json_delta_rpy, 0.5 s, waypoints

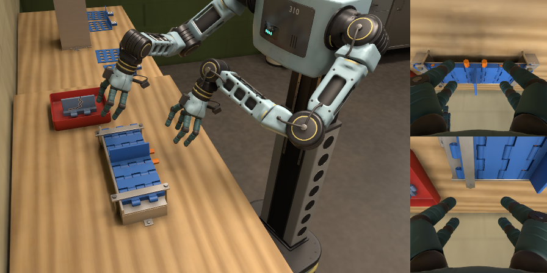R 591 -234 173, 46 -10 -88, 23 97 0, 64, tips 19 -40 131, 19 40 131, -19 40 131, -19 -40 131. L 447 -52 136, 48 -12 -87, 25 97 0, 69, tips 19 43 131, 19 -43 131, -19 -43 131, -19 43 131. Base. Camera 951 761 836, -48 -64 -60, -82 57 5

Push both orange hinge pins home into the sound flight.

{"right": {"position": {"x": -0.4, "y": -0.1, "z": 0.2}, "thumb": {"thumb_x": 0.0, "thumb_y": -0.1, "thumb_z": -0.2}, "index": {"index_x": 0.0, "index_y": 0.4, "index_z": 0.0}, "middle": {"middle_x": 0.0, "middle_y": 0.4, "middle_z": 0.0}, "ring": {"ring_x": 0.0, "ring_y": 0.1, "ring_z": 0.2}}, "left": {"position": {"x": -0.6, "y": 0.2, "z": 3.4}, "rotation": {"roll": 0.2, "pitch": 0.0, "yaw": 0.1}, "thumb": {"thumb_x": 0.0, "thumb_y": 0.2, "thumb_z": 0.0}, "index": {"index_x": 0.0, "index_y": -0.4, "index_z": 0.0}, "middle": {"middle_x": 0.0, "middle_y": -0.5, "middle_z": -0.5}, "ring": {"ring_x": 0.0, "ring_y": -0.6, "ring_z": -0.1}}, "base": {"forward": 0.0, "left": 0.2, "turn_left": 0.0}}
